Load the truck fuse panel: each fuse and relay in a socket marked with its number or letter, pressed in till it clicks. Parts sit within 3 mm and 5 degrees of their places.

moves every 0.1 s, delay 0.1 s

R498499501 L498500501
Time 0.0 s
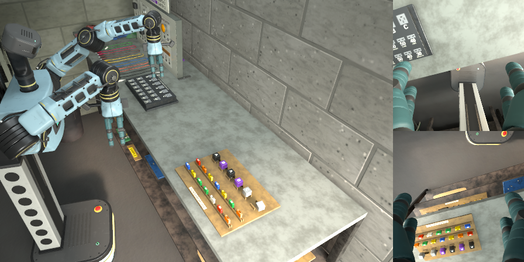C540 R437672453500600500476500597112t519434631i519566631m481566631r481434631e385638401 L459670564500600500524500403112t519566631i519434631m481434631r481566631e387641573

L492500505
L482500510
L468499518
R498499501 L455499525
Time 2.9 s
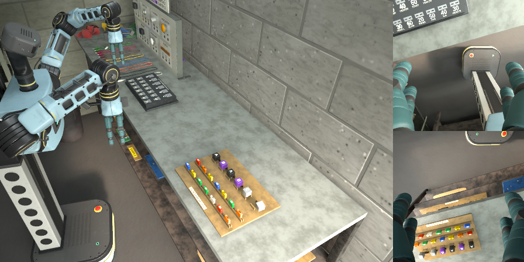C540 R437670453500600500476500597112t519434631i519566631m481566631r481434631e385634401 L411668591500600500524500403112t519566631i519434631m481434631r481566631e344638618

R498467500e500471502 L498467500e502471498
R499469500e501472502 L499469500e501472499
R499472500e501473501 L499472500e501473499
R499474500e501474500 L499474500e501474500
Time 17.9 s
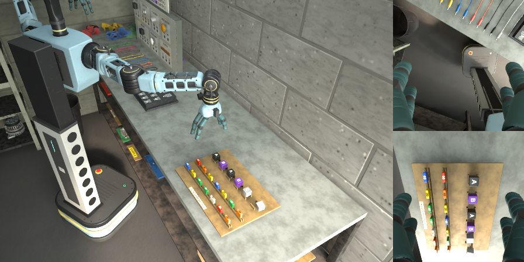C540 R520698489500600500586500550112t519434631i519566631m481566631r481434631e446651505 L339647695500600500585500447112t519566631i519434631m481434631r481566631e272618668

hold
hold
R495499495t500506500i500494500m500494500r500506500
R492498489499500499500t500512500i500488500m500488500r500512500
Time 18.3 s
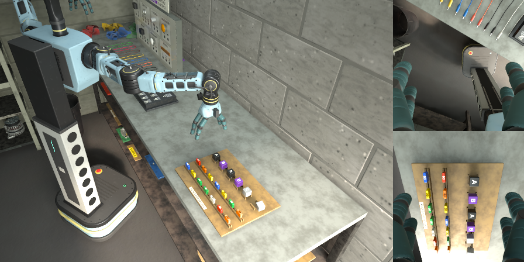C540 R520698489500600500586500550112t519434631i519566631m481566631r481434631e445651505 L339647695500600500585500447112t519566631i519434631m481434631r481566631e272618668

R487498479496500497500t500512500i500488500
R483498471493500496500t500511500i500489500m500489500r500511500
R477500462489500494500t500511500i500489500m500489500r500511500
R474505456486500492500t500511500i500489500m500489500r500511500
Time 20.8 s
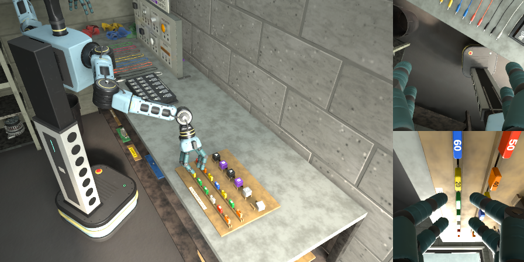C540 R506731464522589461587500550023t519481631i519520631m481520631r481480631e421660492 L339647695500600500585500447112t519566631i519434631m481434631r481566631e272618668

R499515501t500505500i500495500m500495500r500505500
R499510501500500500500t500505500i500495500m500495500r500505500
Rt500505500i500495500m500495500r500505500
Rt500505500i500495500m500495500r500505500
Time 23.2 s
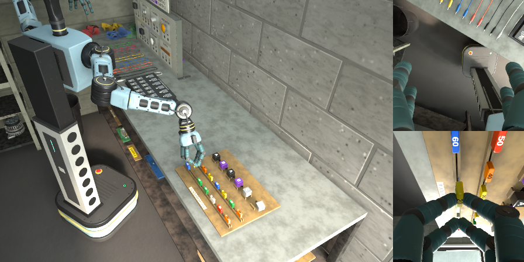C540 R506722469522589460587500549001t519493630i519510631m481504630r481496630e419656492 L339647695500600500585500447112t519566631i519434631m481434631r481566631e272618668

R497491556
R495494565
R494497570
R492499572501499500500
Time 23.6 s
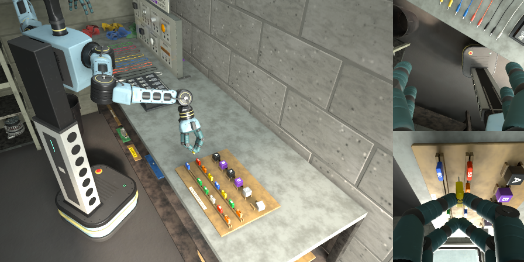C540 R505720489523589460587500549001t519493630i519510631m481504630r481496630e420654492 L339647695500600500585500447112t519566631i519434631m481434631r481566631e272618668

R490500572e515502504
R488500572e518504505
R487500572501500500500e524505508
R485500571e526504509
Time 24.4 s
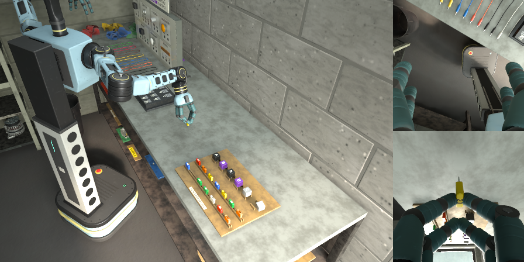C540 R496720537524589461587499550001t519493630i519510631m481504630r481496630e437656499 L339647695500600500585500447112t519566631i519434631m481434631r481566631e272618668

R475500569501500500500
R474500568
R472500567501499500500
R470500566t500529480i500456462
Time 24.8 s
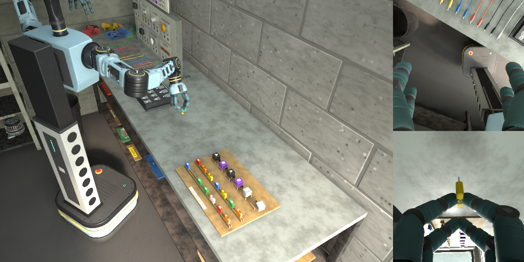C540 R487720559524589461587498550001t519493630i519510631m481504630r481496630e451657509 L339647695500600500585500447112t519566631i519434631m481434631r481566631e272618668

R468500565
R466499565501500500500
R464499564
R463500563e531501566
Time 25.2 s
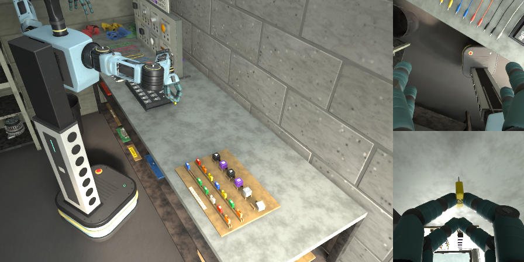C540 R476720581525589461586498550001t519493630i519510631m481504630r481496630e464659527 L339647695500600500585500447112t519566631i519434631m481434631r481566631e272618668

R461500562e526500570
R460500561501500500500e520497572
R458500559e513499572
R457499558e506501573
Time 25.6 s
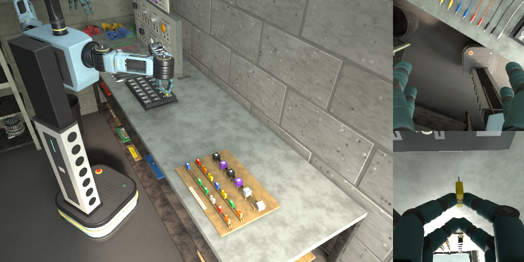C540 R463720602525589461586498550001t519493630i519510631m481504630r481496630e471659550 L339647695500600500585500447112t519566631i519434631m481434631r481566631e272618668

R454499558501499500500e499499576
R453499557e493491577
R451500555e485481576 Le500498500
R451500554501500500500e478479573
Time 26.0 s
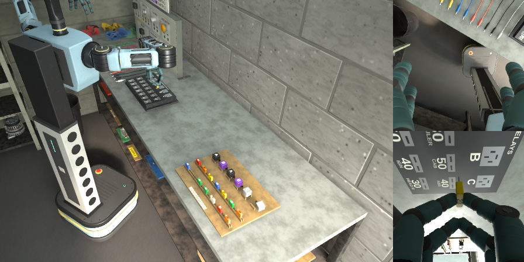C540 R448720621525589462586497551001t519493630i519510631m481504630r481496630e469656576 L339647695500600500585500447112t519566631i519434631m481434631r481566631e272617668

R450499552e472487569
R449499551e467493564
R447500550502500500500e461492561
R448500548e457495557
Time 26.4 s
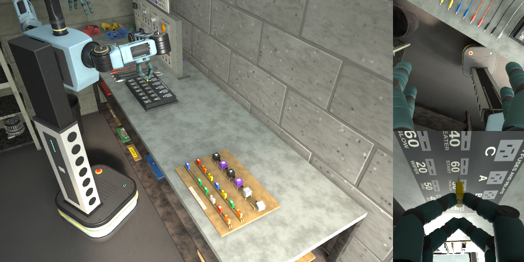C540 R431720638526589462586497551001t519493630i519510631m481504630r481496630e459652598 L338647696500600500585500448112t519566631i519434631m481434631r481566631e272618668

R451501543e457499549
R455502538e459505541
R462504530e464507532
R469505524
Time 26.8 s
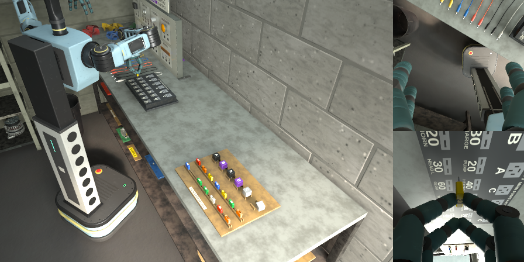C540 R415720652526589462586496551001t519493630i519510631m481504630r481496630e445653613 L338647696500600500585500447112t519566631i519434631m481434631r481566631e272617668

R478506516
R487506510
R494505505
R498503501
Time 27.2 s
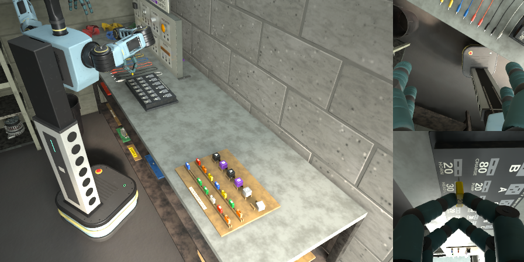C540 R409722656526589463586496551001t519493630i519510631m481504630r481496630e439655617 L338647696500600500585500447112t519566631i519434631m481434631r481566631e272618668

hold
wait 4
R502500498
hold
hold
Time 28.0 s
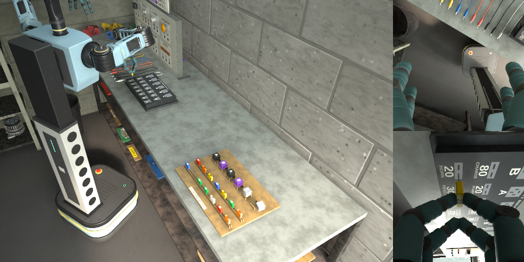C540 R409723656526589463586496551001t519493630i519510631m481504630r481496630e439655617 L338647696500600500585500447112t519566631i519434631m481434631r481566631e272618668

hold
hold
R500505498
R501512498t500529481i500456461
R501516498501500500500
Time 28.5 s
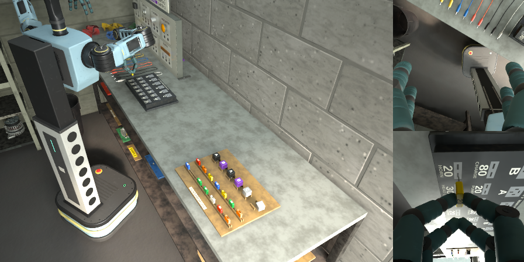C540 R410724656526589463586496551001t519493630i519510631m481504630r481496630e439656617 L338647696500600500585500447112t519566631i519434631m481434631r481566631e272618668

R501515498
R500512498
R500509498
R500508498
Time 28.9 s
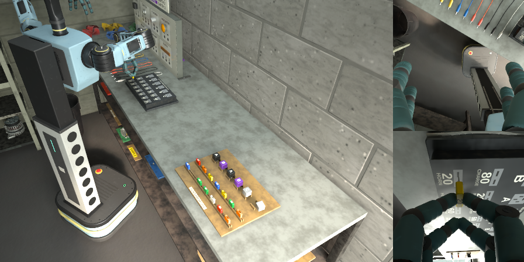C540 R410729656526589463586496551001t519493630i519510631m481504630r481496630e439658617 L338647696500600500585500447112t519566631i519434631m481434631r481566631e272618668

R500507499
R500508499
R501509498
R501508498
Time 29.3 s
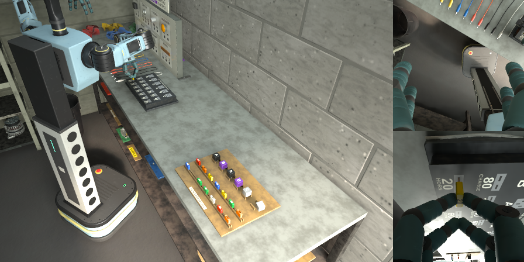C540 R410731656526589464586496551001t519493630i519510631m481504630r481496630e439659617 L338647695500600500585500447112t519566631i519434631m481434631r481566631e272618668

hold
hold
hold
hold
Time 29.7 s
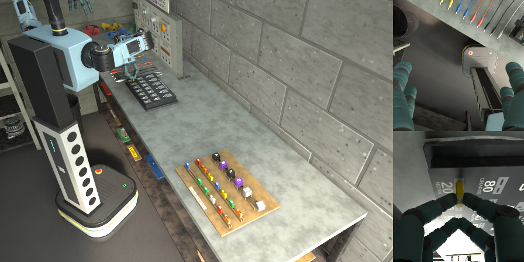C540 R410732656526590464586496551001t518493630i519510631m481504630r481496630e439660617 L338647696500600500585500447112t519566631i519434631m481434631r481566631e272618668

hold
R500504498
R500507498
R500510498
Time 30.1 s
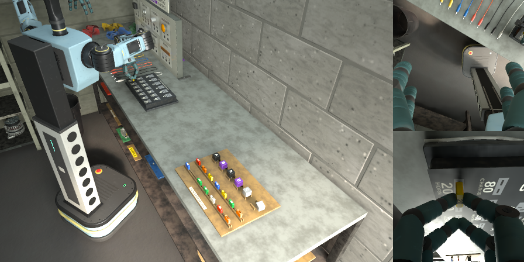C540 R410733656526590464586496551001t518493630i519510631m481504630r481496630e439660617 L338647695500600500585500447112t519566631i519434631m481434631r481566631e272618668

R501512497
R501513497t500530479i500456463
R502512497
R502508497
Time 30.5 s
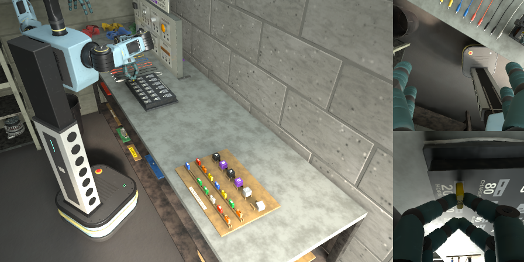C540 R409733656526590465586495551001t518494629i519511630m481504630r481496630e439661617 L338647695500600500585500447112t519566631i519434631m481434631r481566631e272617668

R501503498
R501500498
R501498498
hold
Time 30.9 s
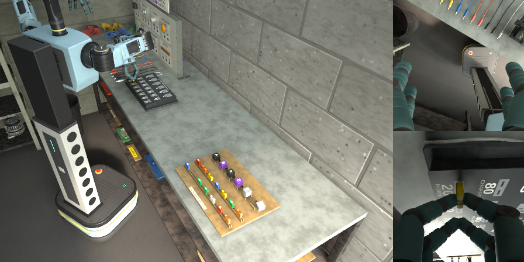C540 R410733656526590464586496551001t518493629i519510631m481504630r481496630e439660617 L338647696500600500585500448112t519566631i519434631m481434631r481566631e272618668

hold
hold
Rt500516491i500474485m500477485r500523485
R500500498t499500500i500499500m500499500r500499500
Rt500498500i500502500m500502500r500498500
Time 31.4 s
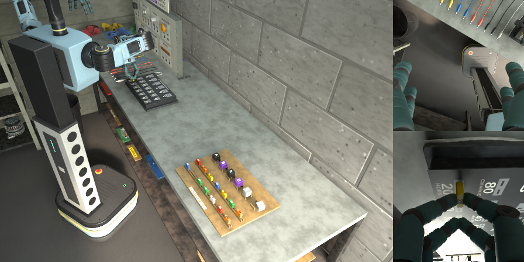C540 R410733656526589464586496551002t518493630i519511631m481505630r481495630e439660617 L338647696500600500585500447112t519566631i519434631m481434631r481566631e272618668

R500498498t500496500i500504500m500504500r500496500
R501493498t500490500i500510499m500512500r500489500e500493500
R502486498t500485500i500514499m500514500r500486500
R508478493t500490501i500508500m500512500
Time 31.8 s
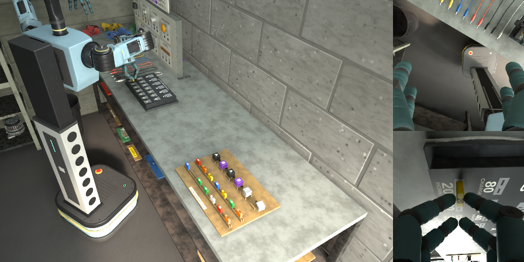C540 R410732656526589464586496551017t518485630i519518631m481512631r481487631e439659617 L338647696500600500585500447112t519566631i519434631m481434631r481566631e272617668

R517474485i500503500m500508500r500493500
R530477474
R541483463r500498500
R549490456e542488458
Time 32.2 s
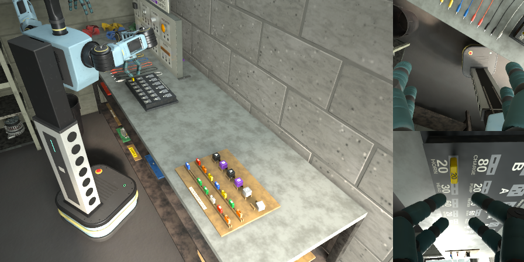C540 R416724651526590464586496551030t518477631i519524631m481522631r481478631e448654610 L338647696500600500585500447112t519566631i519434631m481434631r481566631e272617668

R552495451e541490452
R552498449499500500500e539492446
R551499448e535496443
R550500447e530497440
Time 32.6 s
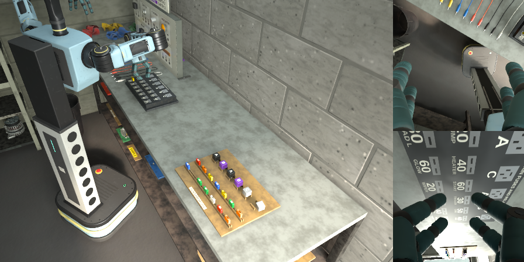C540 R433722636526590464586496551030t518478631i519524631m481523631r481477631e462651592 L338647696500600500585500448112t519566631i519434631m481434631r481566631e272618668

R549500446e525497437
R548501444498500500500
R547500443
R545500442
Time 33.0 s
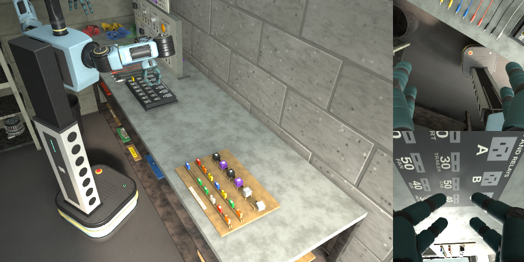C540 R450722618525590464586496551030t518478631i519524631m481523631r481477631e470650570 L339647695500600500585500448112t519566631i519434631m481434631r481566631e272618668

R544500442499500500500
R542500441
R541500439499500500500
R539501438
